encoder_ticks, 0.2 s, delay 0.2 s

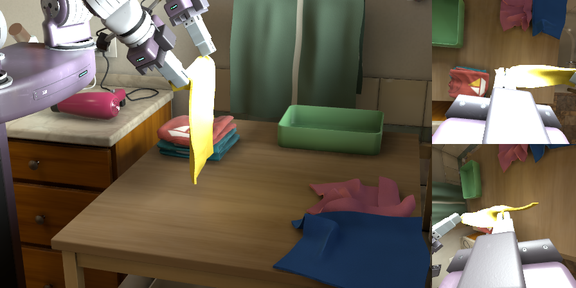R joints 8 -10 50 98 66 39 -60, 456 -115 1088, 40 52 -75, 12 -84 -52, 3. L joints -20 -5 29 111 -23 18 35, 451 75 1106, 49 -5 -87, -10 -100 0, 3. Torso joints 756. Base. Camera 850 -1221 1383, -26 90 -34, 96 28 -1
2140,1932,2621,3160,2795,2495,1362,3,1820,1995,2375,3309,1783,2251,2444,3,756,0,0,2048

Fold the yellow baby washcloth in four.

2159,1917,2655,3206,2776,2509,1325,0,1794,1976,2374,3355,1827,2298,2450,0,756,0,0,2048
